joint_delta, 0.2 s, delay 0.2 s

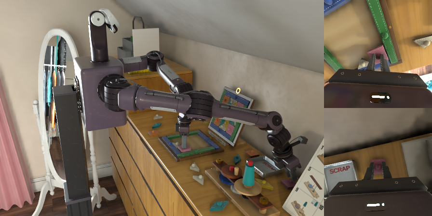R joints 87 36 -118 33 -44 18 -71, 717 -477 1076, 42 -5 -91, -13 -99 -1, 22. L joints 96 0 -111 87 -70 7 -31, 428 -60 1077, -1 0 -100, -47 -88 0, 14. Torso joints 935. Base. Camera -130 -1228 1759, 33 88 -35, 93 -36 -2

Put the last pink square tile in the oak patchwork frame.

R496516508530511476504506 L497505496507508491495486 B500500500
